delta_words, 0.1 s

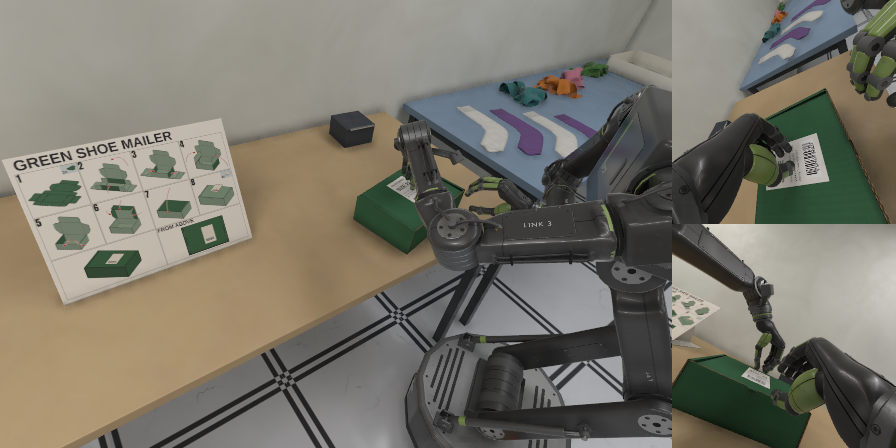R 428 604 821, -75 55 38, -40 -82 40, 26, tips 15 26 124, 21 68 125, 4 67 125, -12 67 121, -28 70 110. L 293 621 899, 2 100 4, -45 5 -89, 12, tips 14 -34 124, 21 -60 125, 4 -60 125, -12 -61 121, -27 -63 110. Base. Camera 1516, 8 66 75, 99 -12 0

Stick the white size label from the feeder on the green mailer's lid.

R left 1 open 1t499500500i500500500m500500500r500500500l501499500 L right 7 down 13 near 7 tipaway 0 close 1t500500500i500500500m500500500r500500500l500500500 B500500500
